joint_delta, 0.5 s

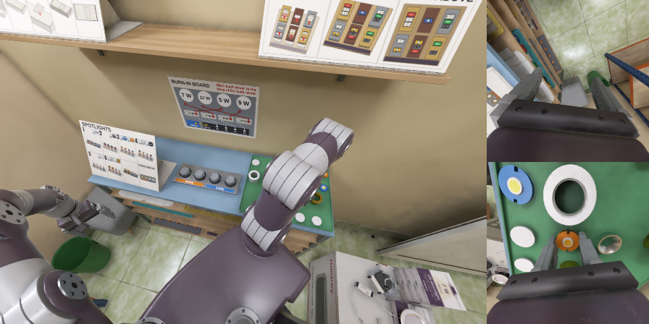R joints 86 20 61 88 0 12 34, 81 -494 24, 0 0 -100, 87 -50 0, 42. L joints 5 52 1 86 0 42 -5, 536 228 130, 0 0 -100, 0 100 0, 94. Torso joints 741. Base. Head -42 53. Camera -3 -52 809, 45 -41 -80, -67 -74 0

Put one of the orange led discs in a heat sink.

R468416481567509537434494 B500500500 E501500
